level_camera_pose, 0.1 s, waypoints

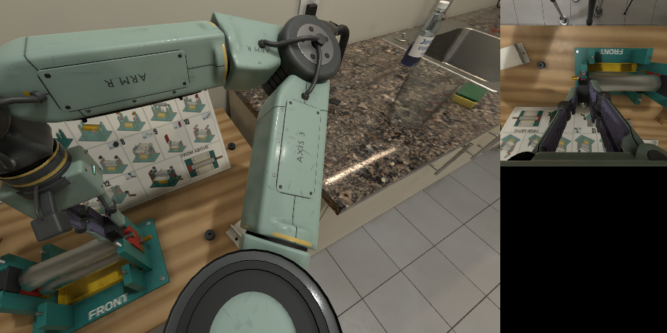R -246 351 153, 1 100 -2, -89 0 -46, 18. Base. Head 2 52. Camera 1339, 0 79 62, 100 0 0
R438588288501600498411500454018 B500500500 E500500

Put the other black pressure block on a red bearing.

R438590288501600498411500454009
